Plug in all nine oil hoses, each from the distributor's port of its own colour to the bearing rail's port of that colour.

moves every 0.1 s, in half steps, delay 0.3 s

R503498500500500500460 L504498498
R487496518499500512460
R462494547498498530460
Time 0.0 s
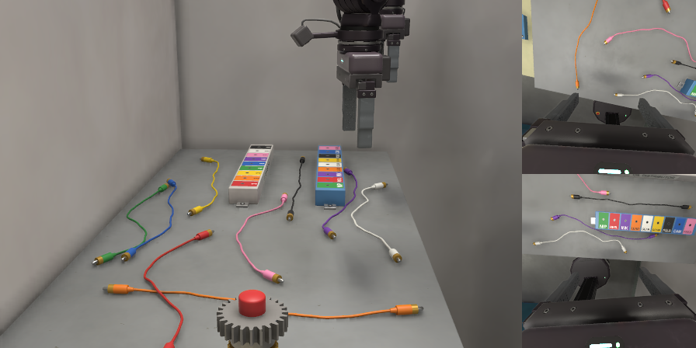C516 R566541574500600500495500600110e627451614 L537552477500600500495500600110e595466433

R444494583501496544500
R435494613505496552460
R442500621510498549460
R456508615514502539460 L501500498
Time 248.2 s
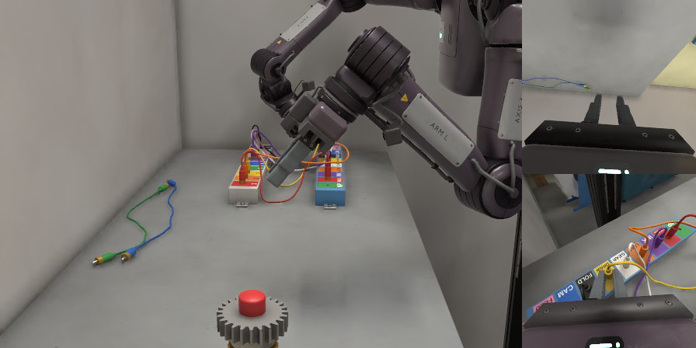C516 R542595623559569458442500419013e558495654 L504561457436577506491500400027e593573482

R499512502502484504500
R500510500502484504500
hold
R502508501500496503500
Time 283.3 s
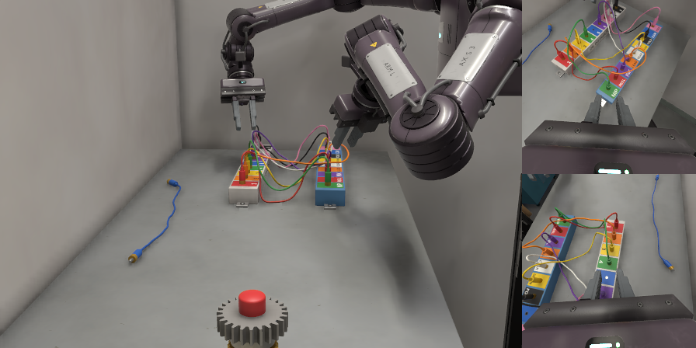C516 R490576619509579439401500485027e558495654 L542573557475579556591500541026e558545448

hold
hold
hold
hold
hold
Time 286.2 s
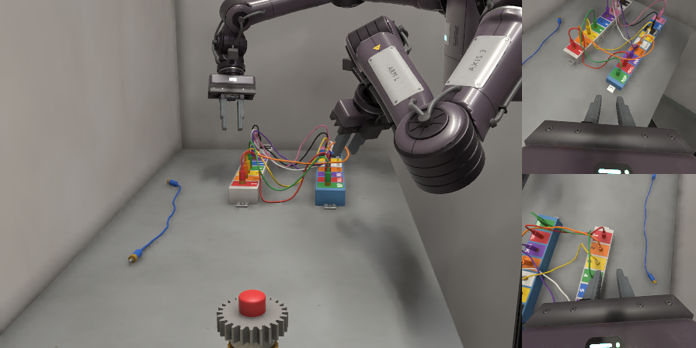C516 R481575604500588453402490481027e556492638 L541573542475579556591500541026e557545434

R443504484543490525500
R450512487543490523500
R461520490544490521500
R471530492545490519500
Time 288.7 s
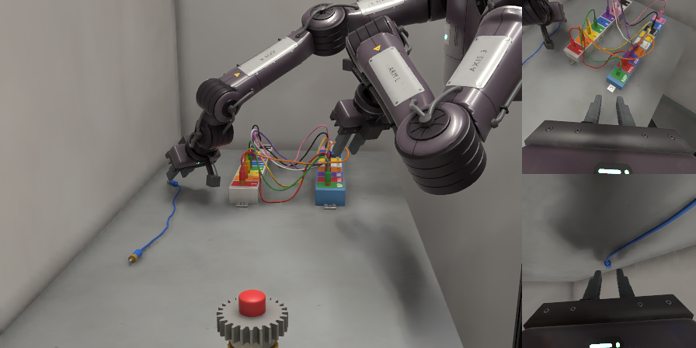C516 R448601599451561562421500438027e537516587 L541573542475579556591500541026e557545434

R502510504e506518499
R504506505e505514489
hold
R504500501
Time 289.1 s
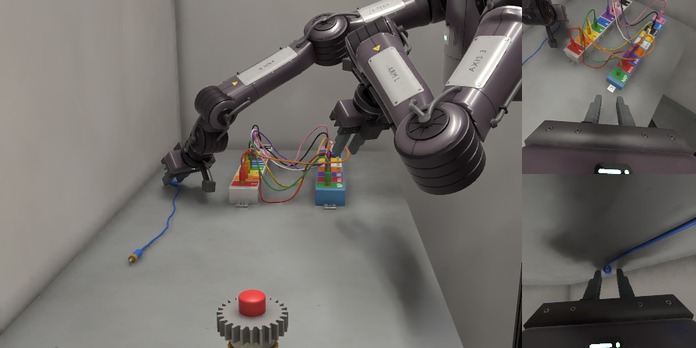C516 R445606603451562561422500437027e538522585 L541573542475579556591500541026e557545434

hold
hold
R504500501500500500473
hold
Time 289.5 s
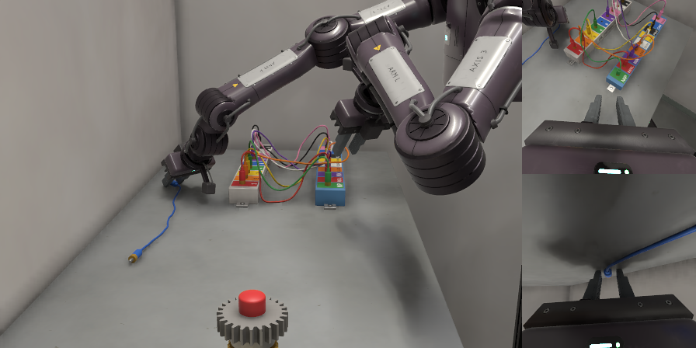C516 R445606603451561562422500437027e539523585 L541573542475579556591500541026e557545434

hold
hold
hold
R507500505498500499500
hold
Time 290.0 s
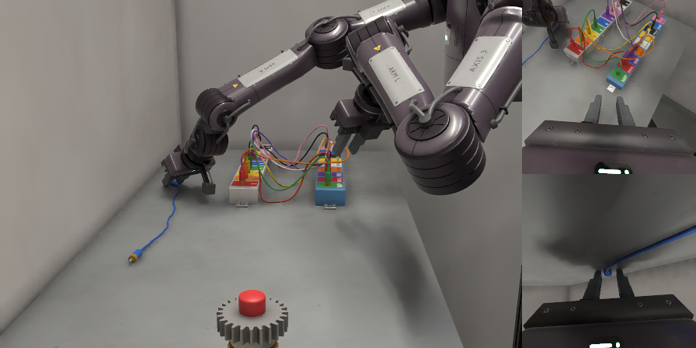C516 R444606603450561562422500437013e539523584 L541573542475579556591500541026e557545434

hold
hold
hold
R515476506496504502500
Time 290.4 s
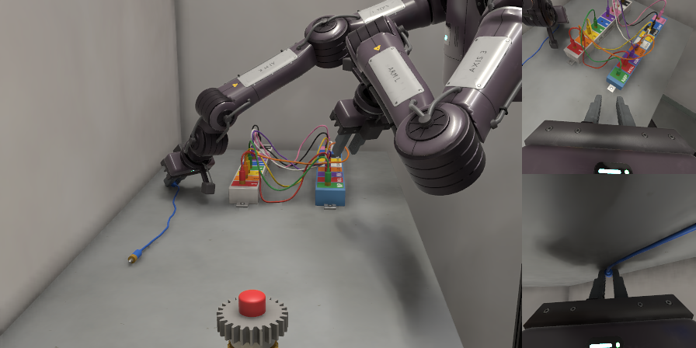C516 R444606603450561561422500437013e538522585 L541573542475579556591500541026e557545434

R523450509493508507500
R530434513481516516500
R538434512472526527500
R541438511460536536500
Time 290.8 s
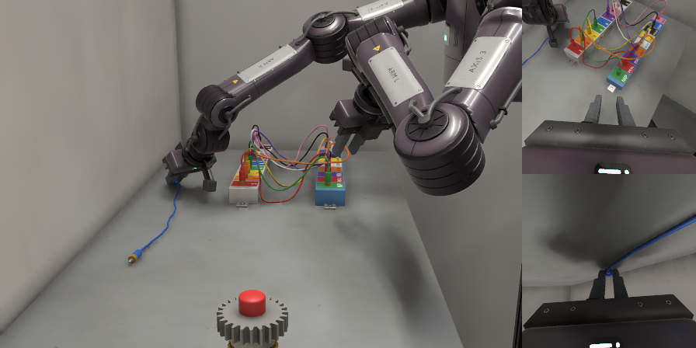C516 R446603604450562561421498438013e538520588 L541573542475579556591500541026e557545434

R542446513450544543500
R544452514446548545500
R544452514445550544500e537490580
R545454512443552543500e540494572
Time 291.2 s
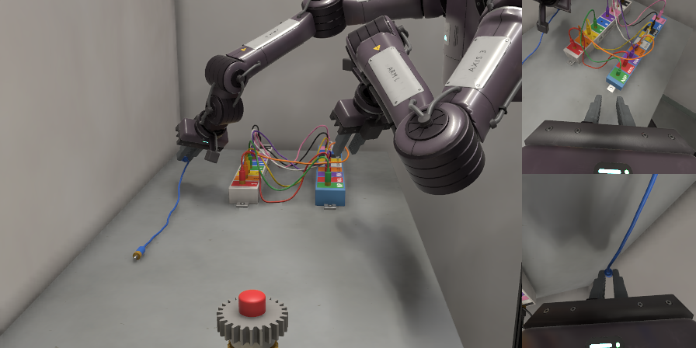C516 R455589606448566555414461466013e540507613 L541573542475579556591500541026e557545434

R544454511442554540500
R545460512442554538500
R548466514443554536500
R553476515443556533500
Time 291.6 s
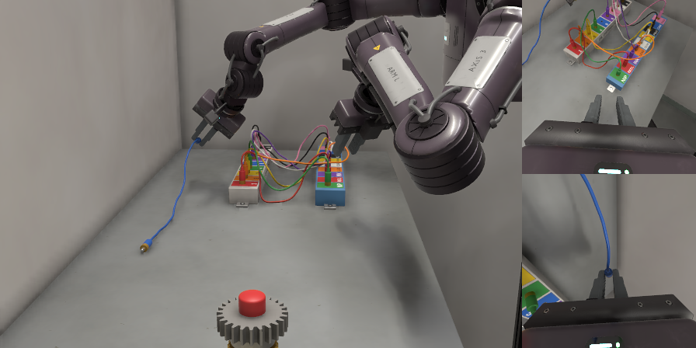C516 R464580609446570546430432521013e549506630 L541573542475579556591500541026e557545434

R556484515441556532500
R558492514442556530500e559508549
R560496515441558529500e564504548
R560500515440558526500e568504543
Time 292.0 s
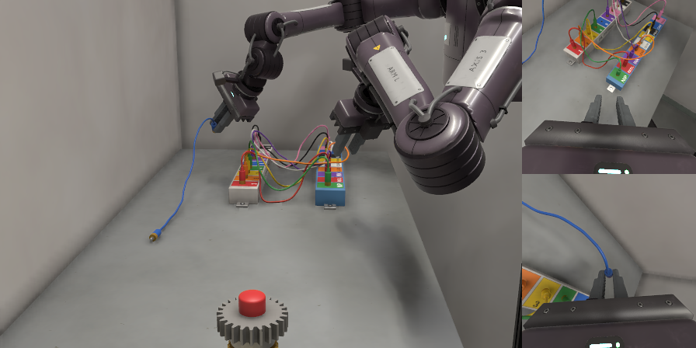C516 R475574612444575537468440573013e561509643 L541573542475579556591500541026e557545434

R558502514442556523500
R551512511451548517500
R538524509462538512500
R524542504474526509500
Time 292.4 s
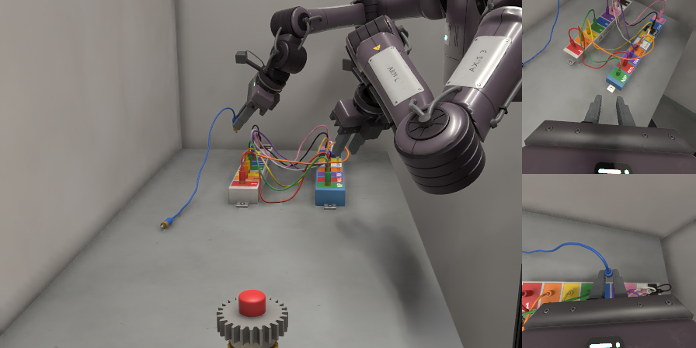C516 R486574615443577528509472596013e573509651 L541573542475579556591500541026e557545434

R514554500485514504500
R509554501
R506544499499500502500
R504530498
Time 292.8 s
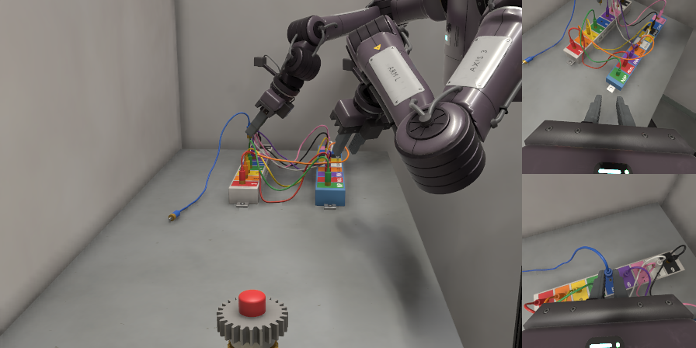C516 R493583617443579522536499593013e584511656 L541573542475579556591500541026e557545434

R501516498
hold
hold
hold
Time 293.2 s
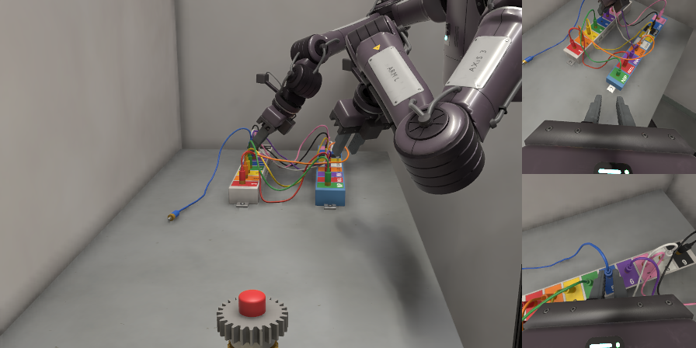C516 R494590618443579522536500593013e585513656 L541573542475579556591500541026e557545434

hold
hold
R501496496
hold
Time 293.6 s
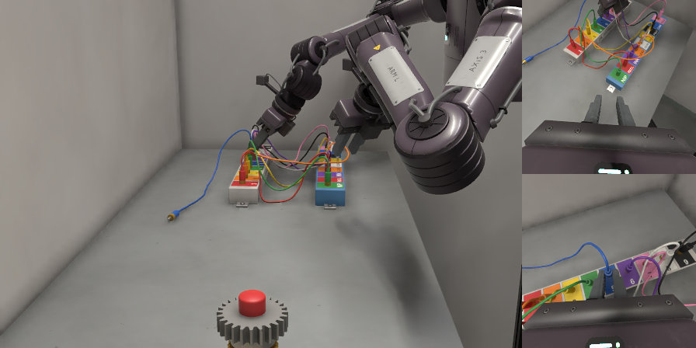C516 R494591617443579522536500593013e585514656 L541573542475579556591500541026e557545434

hold
hold
R501506498
R500514500
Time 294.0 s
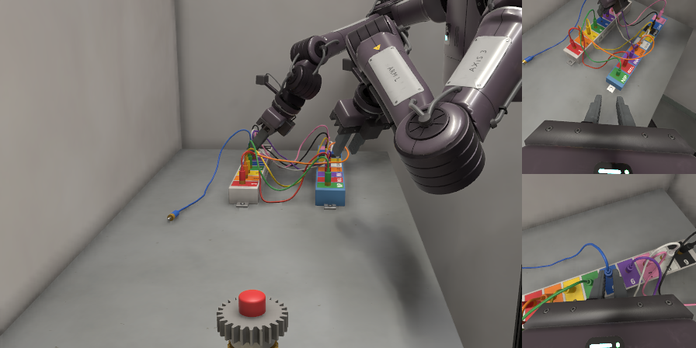C516 R493590617443579522536500593013e585514656 L541573542475579556591500541026e557545434

R503514500
R503510500
R504510498
R504512498
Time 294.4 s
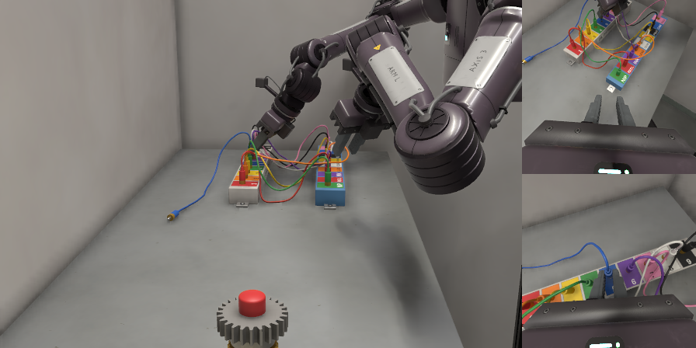C516 R493593617443579522536500593013e585514656 L541573542475579556591500541026e557545434

R504510498
hold
hold
hold
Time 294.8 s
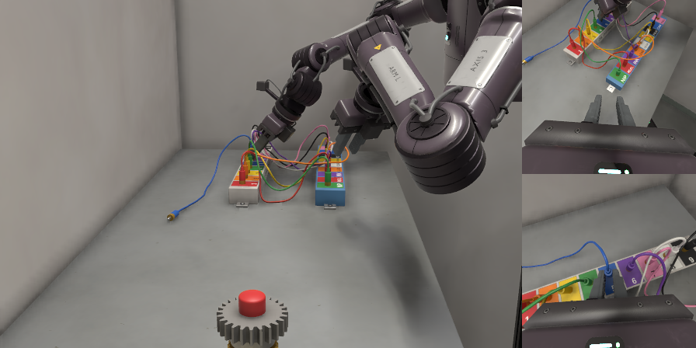C516 R494595617442578522536500593013e585515656 L541573542475579556591500541026e557545434

R502510497
R504516498498500499500
R504518498498500496500
R504518498
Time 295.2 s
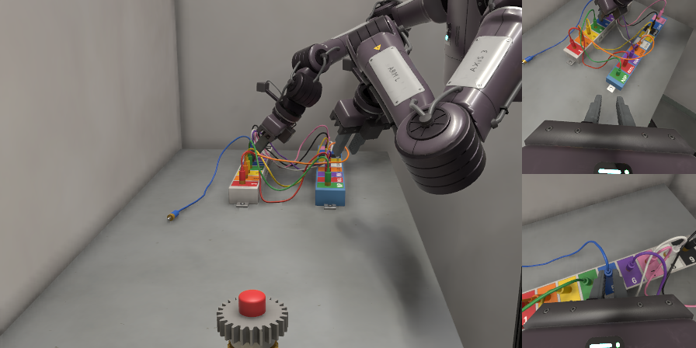C516 R494595617442578522536500593013e585515656 L541573542475579556591500541026e557545434

hold
hold
hold
R504504498e494494501
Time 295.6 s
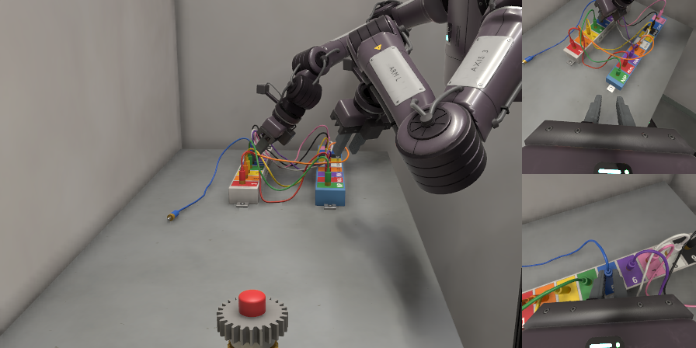C516 R494596617442579522536500593013e585516655 L541573542475579556591500541026e557545434

R501496498500500500500
R501494498500500500500
hold
hold
R501496498502500501514
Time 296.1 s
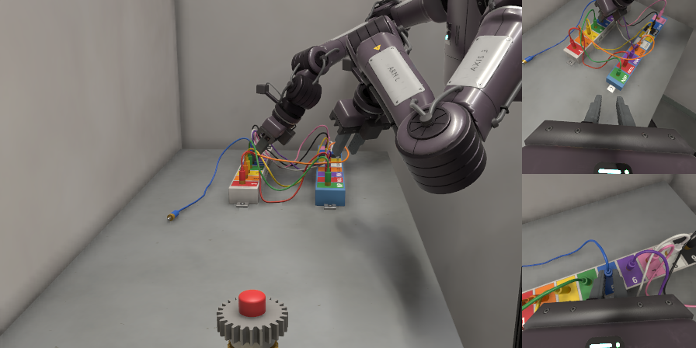C516 R494596617443579522536500593013e585515655 L541573542475579556591500541026e557545434

R501498498
hold
hold
hold
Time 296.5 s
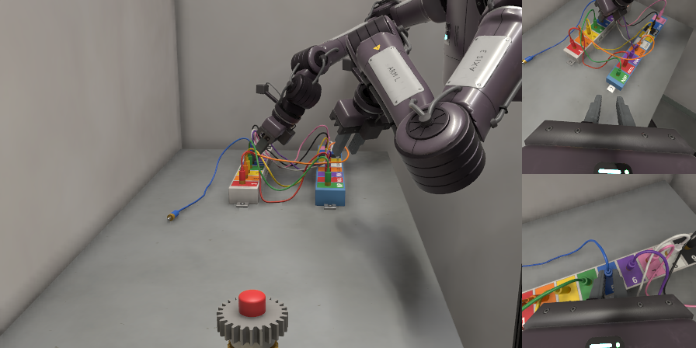C516 R494596617443579522536500593013e585515655 L541573542475579556591500541026e557545434

hold
hold
hold
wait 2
R503500500
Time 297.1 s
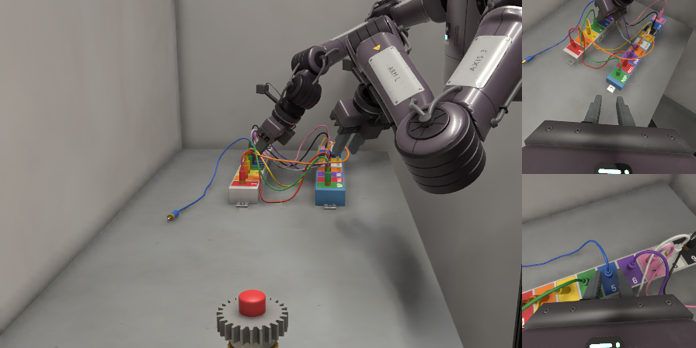C516 R494596617443579523536500593027e585515655 L541573542475579556591500541026e557545434

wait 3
R514474490497500500500
R524448480493502503500
R519430467483510503500
R504426452472516505500
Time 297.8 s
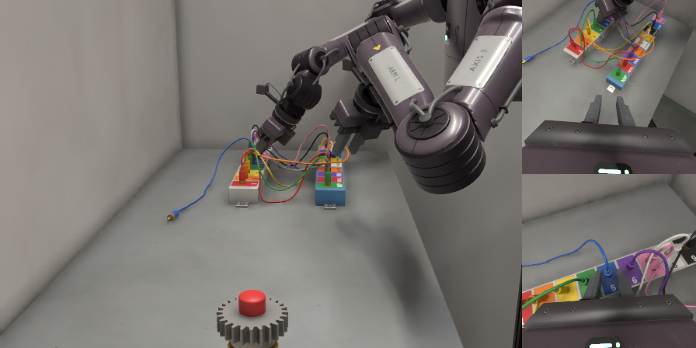C516 R494596618443579523536500593027e585515655 L541573542475579556591500541026e557545434

R481436433457524506500
R462452422446530504500e458502483
R459470432453528501500
R467486445464522499500
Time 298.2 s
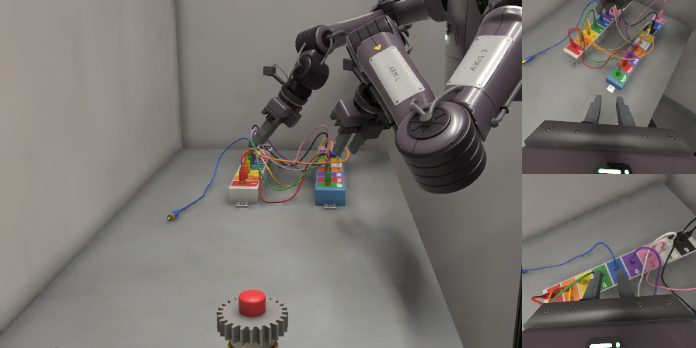C516 R496581609442580514544517588027e585512656 L541573542475579556591500541026e557545434

R472494453468518500500
R472492453470516501500e479536481
R471492451471516499500e484578467
R468496448468518497500e487606449
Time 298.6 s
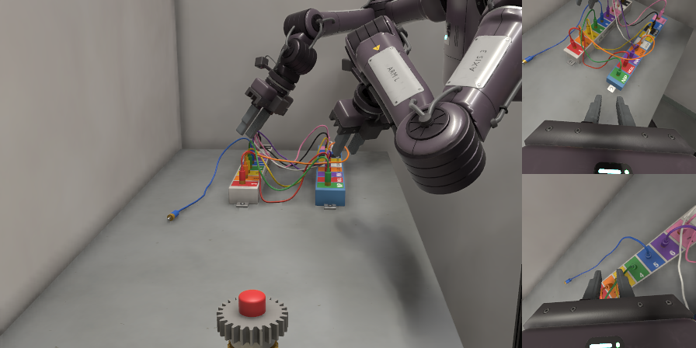C516 R488576595443582498559543568027e577514652 L541573542475579556591500541026e557545434

R467500450466520496500e485608434
R467500450466520496500e486598426
R458498439460524491500e479598405
R448498424450528487500e471596374
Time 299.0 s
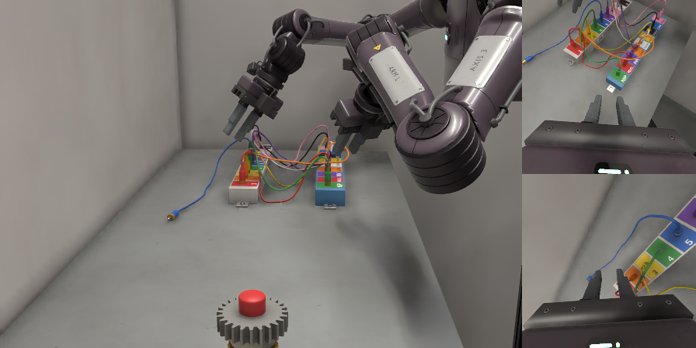C516 R482575586443581488567555551027e575528646 L541573542475579556591500541026e557545434

R445508418442532481500e472580363
R450524421438536476500e480558371
R458540431438536474500e488538389
R468554448439534469500e492522407
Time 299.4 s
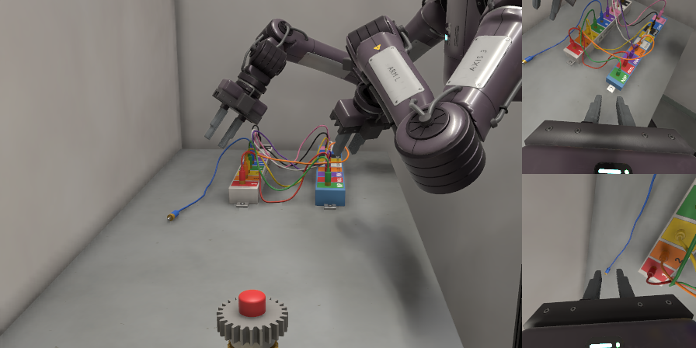C516 R471576570446578470579560513027e569553618 L541573542475579556591500541026e557545434

R475564463441532469500e488508426
R479566471447528468500e481496443
R482558477456522469500e474488460
R487540484467516477500e473484472
